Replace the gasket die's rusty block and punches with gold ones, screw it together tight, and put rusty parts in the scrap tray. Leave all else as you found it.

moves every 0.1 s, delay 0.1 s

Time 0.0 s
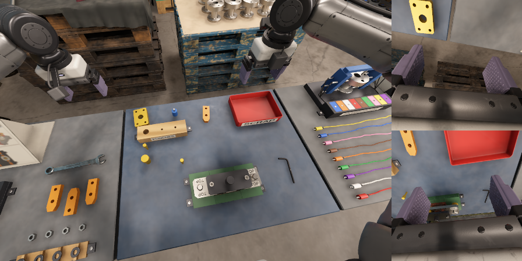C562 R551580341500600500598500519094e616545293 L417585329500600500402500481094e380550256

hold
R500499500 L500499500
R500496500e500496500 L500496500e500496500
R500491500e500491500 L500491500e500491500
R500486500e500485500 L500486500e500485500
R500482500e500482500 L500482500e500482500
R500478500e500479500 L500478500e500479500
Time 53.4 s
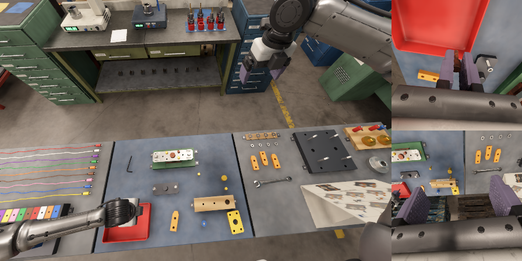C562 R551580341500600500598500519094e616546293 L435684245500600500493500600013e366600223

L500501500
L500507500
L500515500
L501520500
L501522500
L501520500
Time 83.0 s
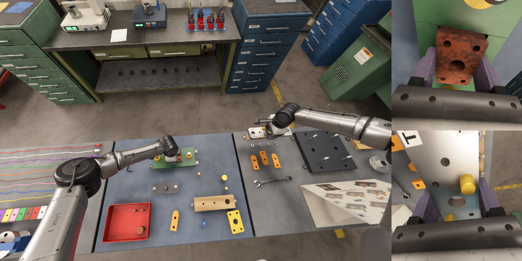C562 R598669336500600500492500600058e634577280 L469698312500600500492500600058e414611269

L501473502
L501468502
L500464500
L492466492
L484473480
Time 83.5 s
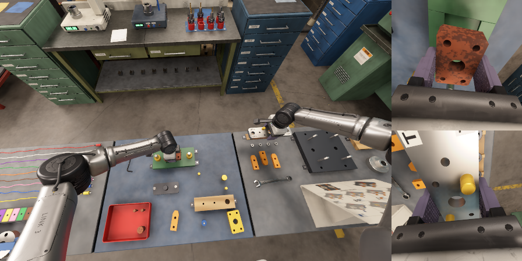C562 R598669336500600500492500600058e634577280 L469684311500600500491500600058e409605270

L474485467e464487483
L470494460e462491477
L467498457e461494471
L467499456e463495468
L467498456500501500500e464494466
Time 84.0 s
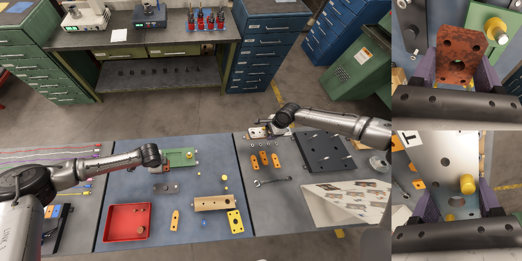C562 R598669336500600500492500600058e634577280 L455679292500600500491500600058e391599261

L467498456e466492465
L467498456
L467499456
L467499457
L467499456
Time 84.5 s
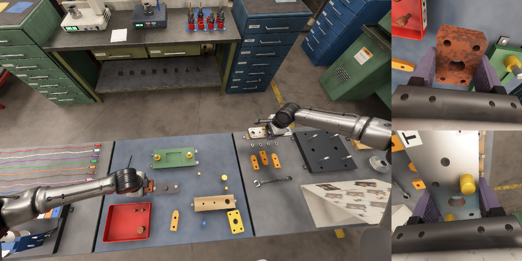C562 R598669336500600500492500600058e634577280 L437680268500600500492500600058e373595241

L467498457
L467498456
L467498456
L468500457
L472507463
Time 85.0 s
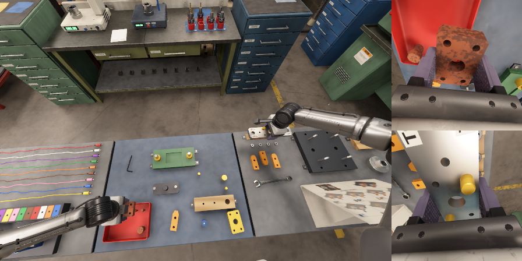C562 R598669336500600500492500600058e634577280 L420680245500600500492500600058e361589215

L477515469
L486519482
L494518493
L500510501500501500500e502504508
L501502502
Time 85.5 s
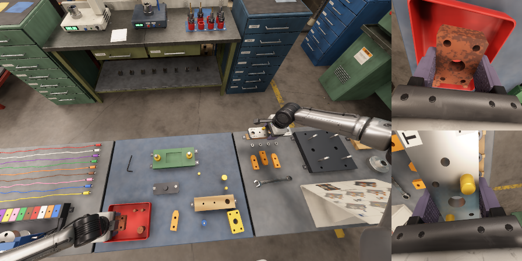C562 R598669336500600500492500600058e634577280 L411689233500600500492500600058e358587203

L500497502500500500500
hold
hold
hold
L500505502
L500514502
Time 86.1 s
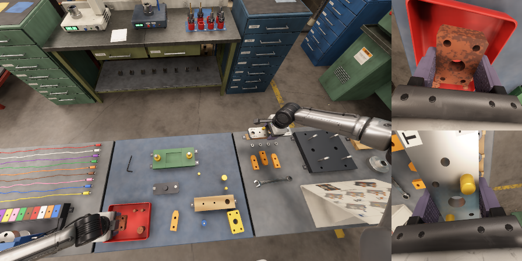C562 R598669336500600500492500600058e634577280 L411689233500600500493500600058e359588204

L501520502
L501520502
L500517502
L499513501
L500509501
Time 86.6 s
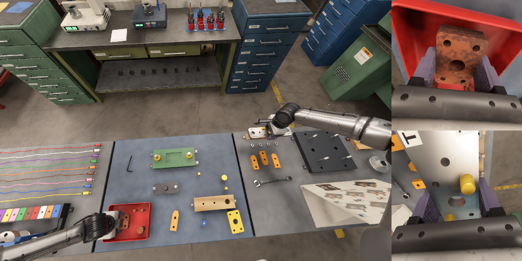C562 R598669336500600500492500600058e634577280 L411699233500600500493500600058e361593209

L500505501
L500502502
L501499502
hold
hold
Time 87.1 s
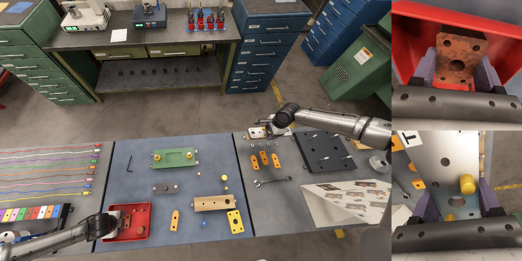C562 R598669336500600500492500600058e634577280 L411702233500600500493500600058e362596210

L501501501500501499515
hold
hold
hold
hold
L501500501500500500500
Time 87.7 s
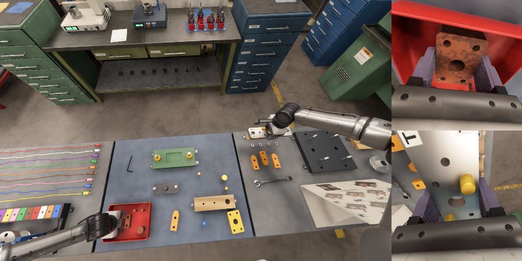C562 R598669336500600500492500600058e634577280 L411702233500600500493500600065e362596210

hold
hold
L500495501
L500485501
L501476501
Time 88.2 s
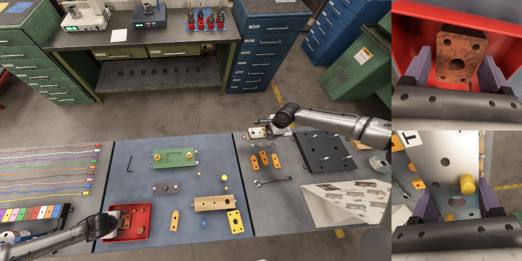C562 R598669336500600500492500600058e634577280 L411701233500600500494500600073e362595210

L501471502
L509471502500502500500
L523475502500507500500
L538483501500511500500e505508520
L550493502500515500500e512521535
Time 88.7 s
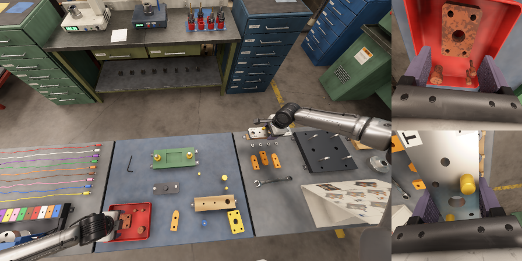C562 R598669336500600500492500600058e634577280 L417687234500600500500500600073e359590206

L555499502500516500500e519529543
L557501501500517499500e525533544
L556501501500517499500e531533546
L556501501500517500500
L557500502500517500500
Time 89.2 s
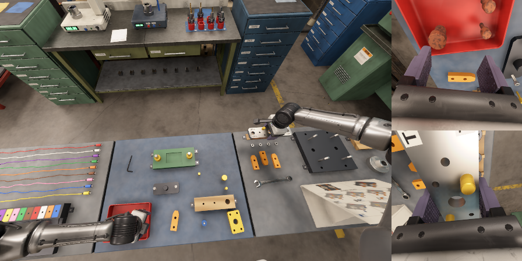C562 R598669336500600500492500600058e634577280 L445687234500600500529500596073e370604227

L557500502500517500500
L556501502500517500500
L556500502500516499500
L556500502500516499500e556520535
L556500501500517500500
